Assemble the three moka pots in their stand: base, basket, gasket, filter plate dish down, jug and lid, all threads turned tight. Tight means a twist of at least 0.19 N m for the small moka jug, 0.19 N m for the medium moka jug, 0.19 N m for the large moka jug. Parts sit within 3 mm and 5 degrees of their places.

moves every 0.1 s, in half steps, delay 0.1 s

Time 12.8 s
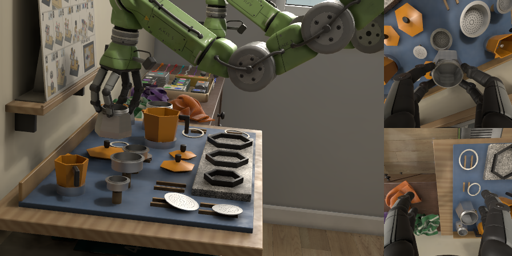C515 R525576707500600500488500401126t518426647i518574647m482574647r482426647e586541669 L467583598490599501440495420048t519532646i518468646m482469646r482530646e540551575

L538496512
L539496509
L545494509
L568496514
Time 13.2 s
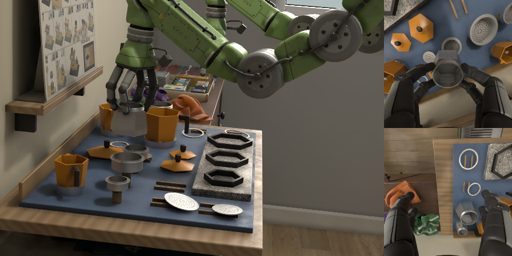C515 R524576707500600500488500401126t518426647i518574647m482574647r482426647e586541669 L475582601491600501440495420048t519532646i518468646m482469646r482530646e545554575

L591498517
L609506519
L617512518
L621518516
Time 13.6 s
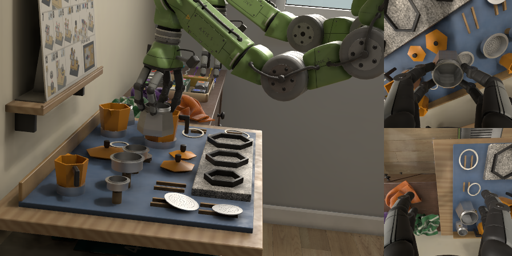C515 R524576707500600500488500401126t518426647i518574647m482574647r482426647e586541669 L492583604491600501440495420048t519532646i518468646m482469646r482530646e560555574

L621520516
L617522516500498498500
L611520515
L594520513
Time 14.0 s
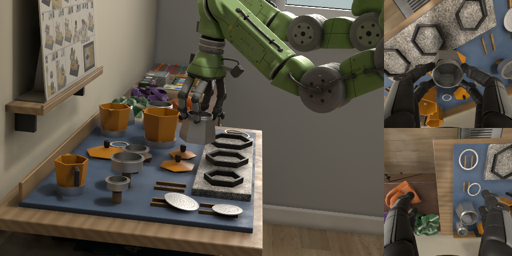C515 R524576707500600500488500401126t518426647i518574647m482574647r482426647e586541669 L517587608491600501440495420048t519532646i518468646m482469646r482530646e580558568

L576524509
L549526506
L523524503
L506518499
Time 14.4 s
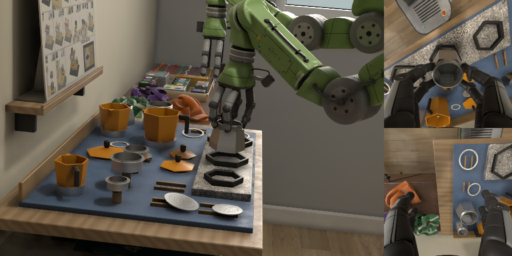C515 R525576707500600500488500401126t518426647i518574647m482574647r482426647e585541669 L532592610491600500440495420048t519532646i518468646m482469646r482530646e590563563

L502510500
Le514460486
Le514458486
L502498498e514460486
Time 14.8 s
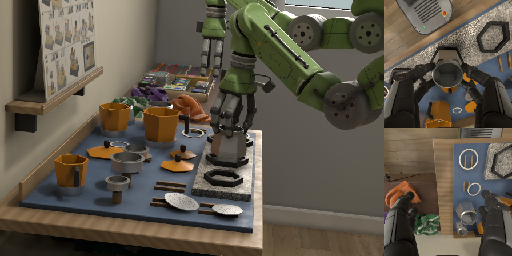C515 R524576707500600500488500401126t518426647i518574647m482574647r482426647e585541669 L533595611491600500440495420048t519532646i518468646m482469646r482530646e590564563

Le514460486
Le514460486
Le514460486
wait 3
L498500498500500498500
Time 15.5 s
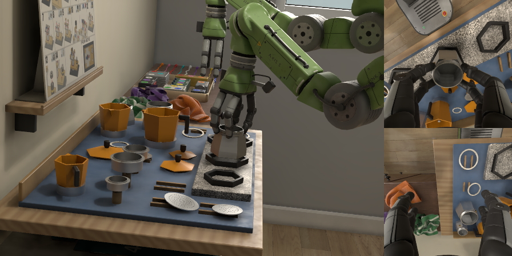C515 R524576707500600500488500401126t518426647i518574647m482574647r482426647e585541669 L533595611492600500440495420048t519532646i518468646m482469646r482530646e590564563

L496500498500500496500
L496504500
L500510500e498502500
L502516498e504502496
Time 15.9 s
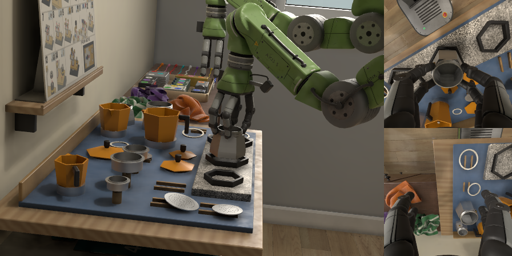C515 R524576707500600500488500401126t518426647i518574647m482574647r482426647e585541669 L532595611493600500440496420048t519532646i518468646m482469646r482530646e589564564

L502516498e505504495
L502514498e504504498
L502510498e502504498
L502506498e502502498
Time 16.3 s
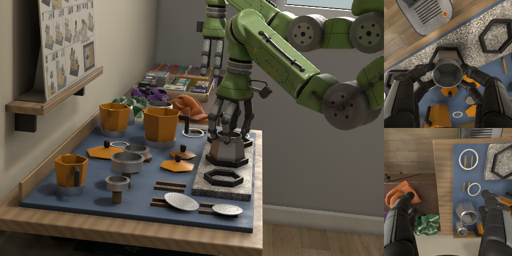C515 R524576707500600500488500401126t518426647i518574647m482574647r482426647e586541669 L532599611493600500440496420048t519532646i518468646m482469646r482530646e590565563

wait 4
L502500498t500492499i500510499m500510498r500490498
L502502498t500497500i500504500m500504500r500497500
L502500498t500501500i500499500m500499500r500501500
Lt500501500i500499500m500499500r500501500e500492498
Lt500502500i500498500m500498500r500502500
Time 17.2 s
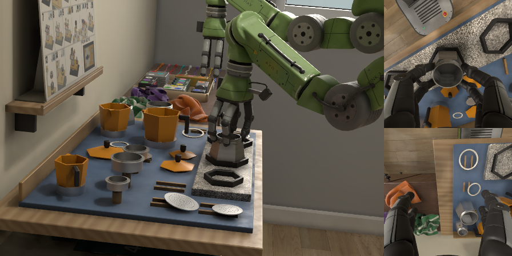C515 R524576707500600500488500401126t518426647i518574647m482574647r482426647e585541669 L532600611493600500440496420050t519533647i518467647m482468647r482531647e590565563

Lt500502500i500498500m500498500r500502500
Lt500505500i500495500m500495500r500506500
Lt500504500m500495500
Li500497500
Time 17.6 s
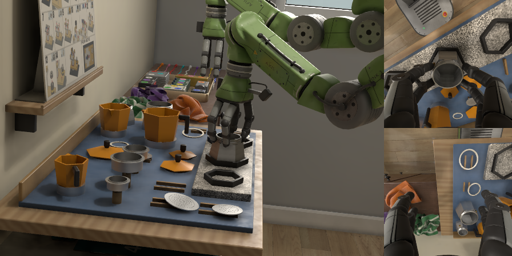C515 R524576707500600500488500401126t518426647i518574647m482574647r482426647e585541669 L532600611493600500440496420056t519536647i518464647m482465647r482534647e590564563

R491504491t500505500i500495500m500495500r500505500 L502484498i500499500
R470512483500498500500t500511500i500489500m500489500r500511500 L502460496i500501500
R449520474t500511500i500489500m500489500r500511500 L485444476
R433526466500496502500t500509499i500489499m500489499r500511499 L459438444500500498500
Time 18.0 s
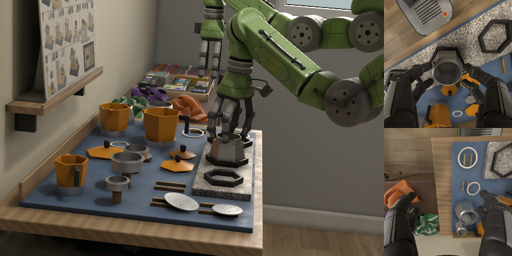C515 R522577706500600500489500401120t518432647i518568647m482568647r482432647e584542669 L532596611493600500440496420061t519538647i518461647m482462647r482537647e590562563

R427530460t500507500i500489500m500489500r500511500 L438448417
R423532459500496502500t500505500i500489500m500489500r500511500 L424462402500500498500
R423530461t500506500i500489500m500489500r500511500 L419476395500500498500
R425530461500496502500t500507500i500496500m500496500r500504500 L419482393500500498500
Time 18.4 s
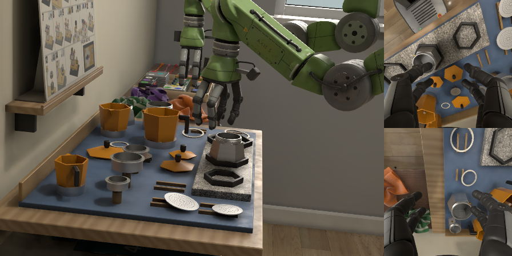C515 R507584698500600500491500400095t518443647i518554647m482554647r482446647e573547669 L520586596495600501440497420060t519538647i518462647m482462647r482537647e586554562

R429532462500496502500t500508500i500496500m500496500r500504500 L426482390
R435534465500496502500t500501500 L440482382498500498500
R453532475t500506501i500483499m500483499r500517499 L459482374
R478528486t500499500i500498500m500498500r500502500 L476484368
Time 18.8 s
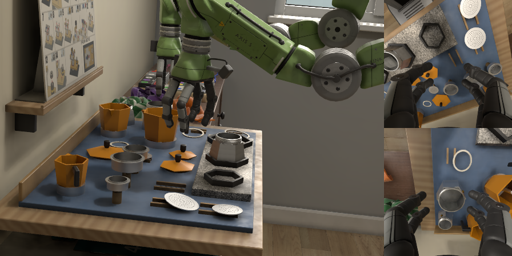C515 R491591691501600500494500400081t518450647i518548647m482548647r482452647e562549668 L505582573497600501440499420060t519538647i518462647m482462647r482538647e578548559

R498520496t500502500i500500499m500500499r500500499 L492484366498500500500
R504510500t500502499i500507500m500507500r500493500 L504484365498500498500
R504504500 L510484368
L513486372498500498500
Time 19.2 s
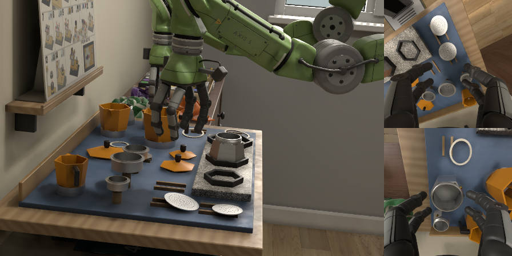C515 R488596689500600500494500400075t518452647i518544646m482544646r482456646e560550668 L502579546498600501440500420060t519538647i518462647m482462647r482538647e575543552

L512488384
L511488402498500498500
L509490426
L508492449
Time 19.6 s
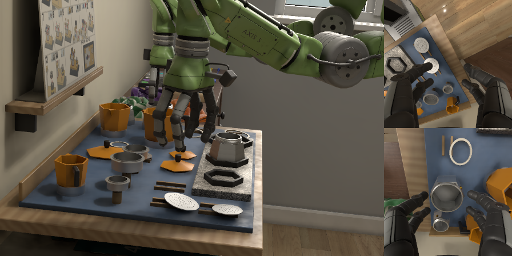C515 R488596689500600500494500400075t518454646i518546647m482546647r482454647e561551668 L504576522499600501440501420060t519538647i518462647m482462647r482538647e573539545

L507496471
hold
R502498502
hold
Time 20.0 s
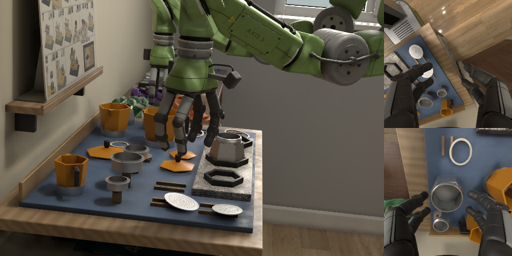C515 R488596689500600500494500400075t518454646i518546647m482546647r482454647e561551668 L505576514500600501440500420060t519538647i518462647m482462647r482538647e573538543

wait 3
L502500502
R502498502
hold
hold
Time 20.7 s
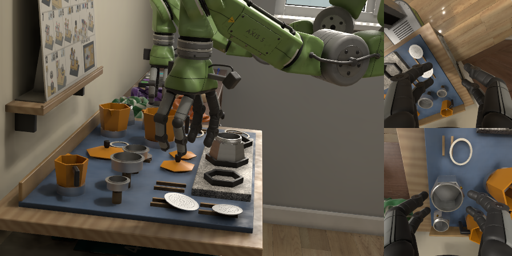C515 R488596689500600500494500400075t518454646i518546647m482546647r482454647e561551668 L505576514500600500440500420060t519538647i518462647m482462647r482538647e573538543

hold
R504510500
R504522502
R504524502
R502516502
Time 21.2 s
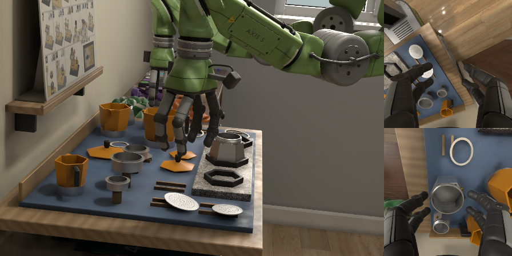C515 R488598690500600500494500400075t518454646i518546647m482546647r482454647e561552668 L505576514500600500440500420060t519538647i518462647m482462647r482538647e573538543

hold
R502502500
hold
hold
Rt500503500i500497500m500497500r500503500
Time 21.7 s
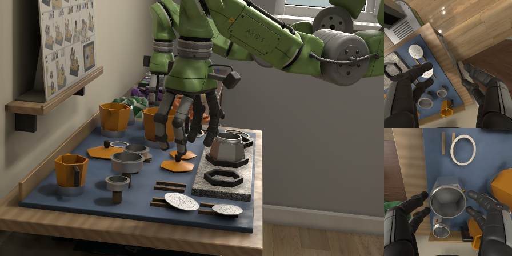C515 R488601690500600500494500400075t518454646i518546647m482546647r482454647e561553668 L505576515500600500440500420060t519538647i518462647m482462647r482538647e573538543

Rt500505500i500495500m500495500r500505500
Rt500505500i500495500m500495500r500505500
Rt500505500i500495500m500495500r500505500
Rt500505500i500495500m500495500r500505500
Rt500505500i500495500m500495500r500505500
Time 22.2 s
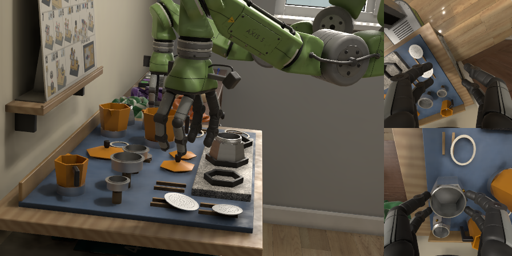C515 R488601690500600500494500400065t518460646i518541647m482541647r482459647e561553668 L505576515500600500440500420060t519538647i518462647m482462647r482538647e573538543

Rt500499500i500500501m500499500r500501500
Rt500503500i500495500m500495500r500505500
Rt500507500i500489499m500489499r500510499
Rt500511499i500485498m500485498r500515498
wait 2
R506478499r500513498
R511458493500498500500
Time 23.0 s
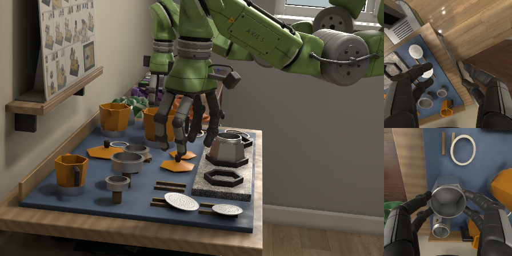C515 R488601690500600500494500400060t519462647i518539647m482539647r482462647e561553668 L505576514500600500440500420060t519538647i518462647m482462647r482538647e573538543

R533448474500490500500
R563454450500484500500
R583464434500478500500
R592472425500476500500
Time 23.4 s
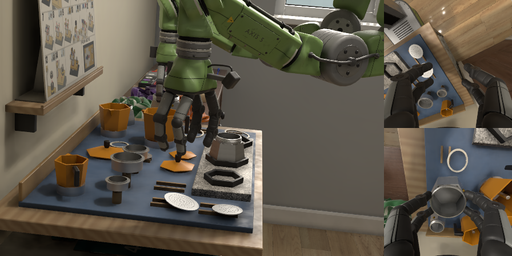C515 R495593685499600500500500400060t519462647i518539647m482538647r482462647e567552665 L505576515500600500440500420060t519538647i518462647m482462647r482538647e573538543

R594480422500474498500
R594484422500474498500
R592486425500476498500
R592486427500476496500
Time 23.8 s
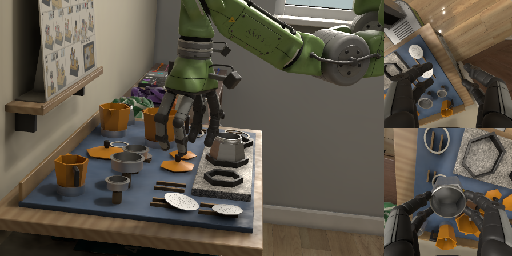C515 R513588669498600501518501402060t519462647i518539647m482538647r482462647e585553657 L505576514500600500440500420060t519538647i518462647m482462647r482538647e573538543

R588486429500476496500
R581492434498478498500
R566508448498482498500
R548524464498488498500
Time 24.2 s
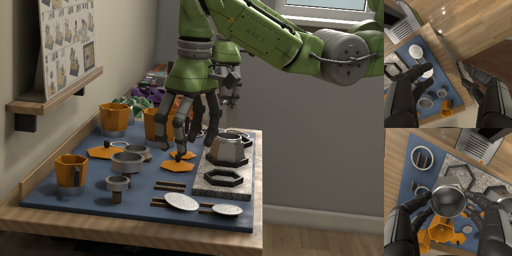C515 R531585654499600501534501406060t519462647i518539647m482538647r482462647e603551653 L505576514500600500440500420060t519538647i518462647m482462647r482538647e572538543

R526530481500492498500
R509526493
R502516500
hold
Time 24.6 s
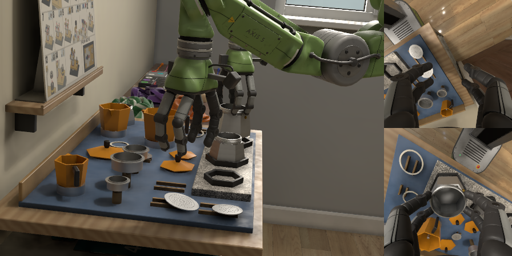C515 R537590649499600500540501408060t519462647i518539647m482538647r482462647e609555652 L505576514500600500440500420060t519538647i518462647m482462647r482538647e572538543

hold
hold
hold
hold
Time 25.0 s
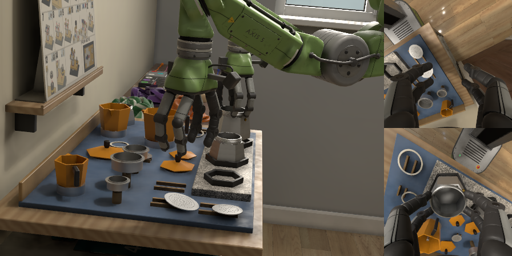C515 R537591649500600500540500408060t519462647i518539647m482538647r482462647e610556652 L505576514500600500440500420060t519538647i518462647m482462647r482538647e572538543

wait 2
R502500500
R500502500500500498500
R500506500
R502510502e500502500
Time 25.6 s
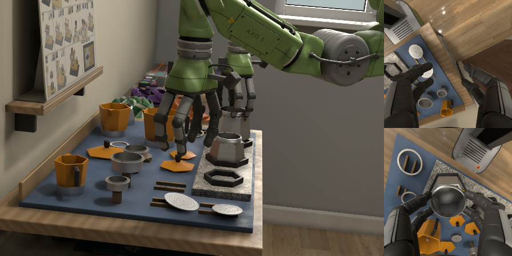C515 R537592649500600500540500408060t519462647i518539647m482538647r482462647e609556652 L505576514500600500440500420060t519538647i518462647m482462647r482538647e572538543

R502516502e506502499
R502518502e506504499
R502516500e504504500
R502512500e504504500
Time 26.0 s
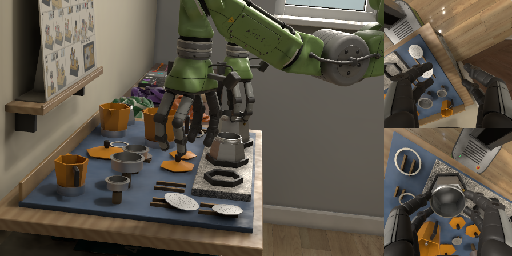C515 R537595649501600500540500408060t519462647i518539647m482538647r482462647e610557652 L505576514500600500440500420060t519538647i518462647m482462647r482538647e572538543

hold
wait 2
R502502502t500507499i500489498m500490499r500510499
Rt500502500i500496500m500496500r500503500
Rt500499500i500501500m500501500r500499500e504494500
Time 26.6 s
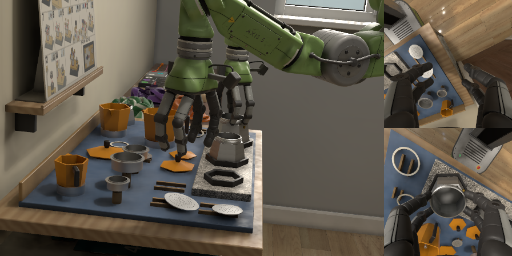C515 R537596649501600500540500408060t519462647i518539647m482538647r482462647e610557653 L505576514500600500440500420060t519538647i518462647m482462647r482538647e572538543

Rt500499500i500501500m500501500r500499500
R502500502t500498500i500502500m500502500r500498500
Rt500498500i500502500m500502500r500498500
Rt500495500i500505500m500505500r500495500
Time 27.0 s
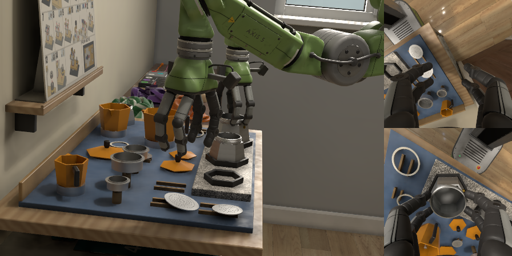C515 R537597649501600500540500408065t519460647i518541647m482541647r482460647e610556653 L505576514500600500440500420060t519538647i518462647m482462647r482538647e572538543

Rm500504500
Ri500502500m500502500r500497500
R502486500t500505500i500493500m500494500r500505500
R502460500502500500500t500510500i500489500m500490500r500506500
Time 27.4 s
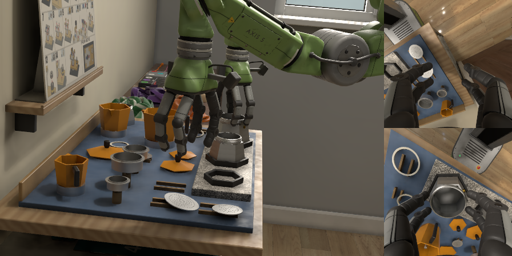C515 R537596649501600500539500408072t519456647i518545647m482544647r482456647e610556653 L505576514500600500440500420060t519538647i518462647m482462647r482538647e572538543

R484448504506488499500t500505500i500495500m500495500r500505500
R455452511508468499500t500505500i500495500m500495500r500505500
R425470531500456500500t500501500i500499500m500499500r500501500
R402494554482454502500t500509498i500486497m500487498r500512498
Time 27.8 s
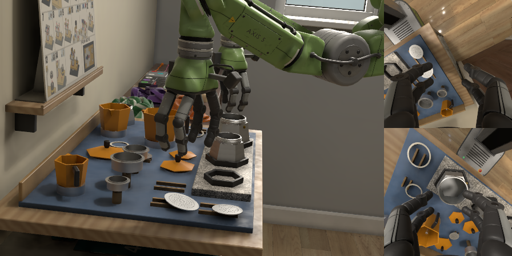C515 R531587651501600504552503415056t519464647i518536647m482536647r482463647e605549652 L505576514499600500440500420060t519538647i518462647m482462647r482538647e572538543

R392512571474456505500t500502500i500498500m500498500r500502500
R389518580477456509500t500507498i500490498m500490498r500510498
R391518581489458511500t500497501i500505501m500504501r500498501
R395520581499460512500
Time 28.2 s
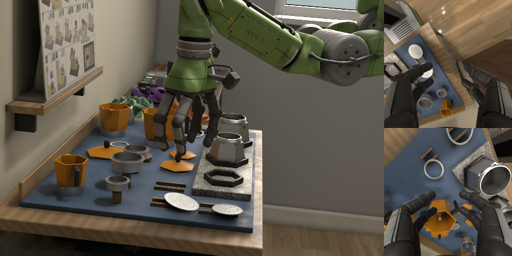C515 R508590665500599489577492436042t519470646i518528646m482529646r482470646e584547657 L505576514500600500440500420060t519538647i518462647m482462647r482538647e572538543

R395522581508460513500
R395522579512460513500r500498500
R394522577514460512500
R398522577516460512500
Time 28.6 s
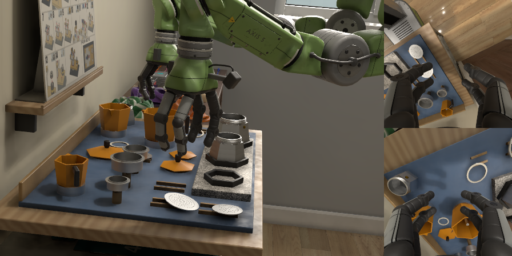C515 R486594681497600493592500461051t519466647i518534647m482534647r482467647e564543665 L505576515499600500440500420060t519538647i518462647m482462647r482538647e573538543

R408520571513464511500
R422518558511472509500
R442514541509480507500
R463510525507488505500
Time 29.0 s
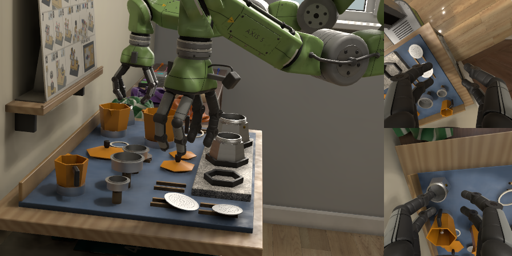C515 R468599695494600499599506484051t519466647i518534647m482534647r482466647e547534672 L505576515500600500440500420060t519538647i518462647m482462647r482538647e573538543

R479506513
R490504503502498504500
R498502500
hold
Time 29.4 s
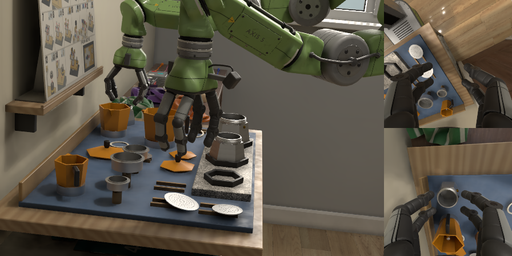C515 R463600697492600501599508488051t519466647i518534647m482534647r482466647e542529674 L505576515500600500440500420060t519538647i518462647m482462647r482538647e573538543

hold
hold
R502508500
R502516500
R502522500
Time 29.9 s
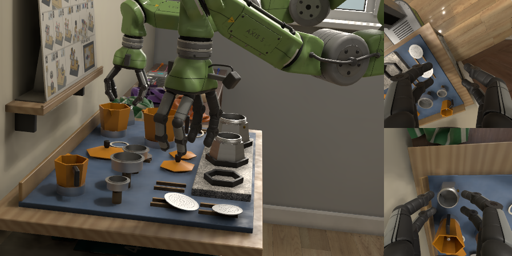C515 R463601697491600501599509488051t519466647i518534647m482534647r482466647e542530674 L505576515500600500440500420060t519538647i518462647m482462647r482538647e573538543

R500520500
R502518500500502502500
R502512500
hold
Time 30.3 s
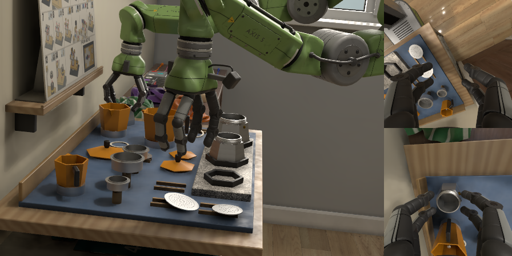C515 R462605697491600501599509488051t519466647i518534647m482534647r482466647e541530674 L505576515500600500440500420060t519538647i518462647m482462647r482538647e573538543

hold
hold
Rt500503500i500497500m500497500r500503500
Rt500506500i500495500m500495500r500505500
Ri500495500m500495500
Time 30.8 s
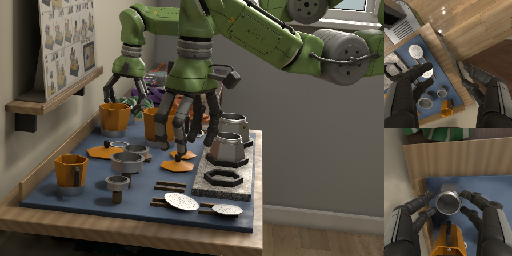C515 R462606697491600502599509487049t519468647i518533647m482533647r482468647e541531674 L505576515500600500440500420060t519538647i518462647m482462647r482538647e573538543

Rt500506500i500495500m500494500r500505500
Rt500506500i500495500m500494500r500505500
Rt500506500i500495500m500494500r500505500
Rt500506500i500495500m500498500r500505500
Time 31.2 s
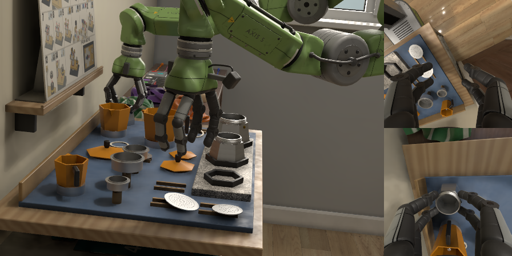C515 R462606697491600502599509487035t519475647i518527647m482526647r482473647e541531674 L505576515500600500440500420060t519538647i518462647m482462647r482538647e573538543

Rt500502499i500499500m500498499r500501500
Rt500505498i500494498m500492497r500506498
Rt500508497i500488496m500486496r500510497
Rt499511497i500485496m500484496r500514496
Ri500487496m500485496r500513496
hold
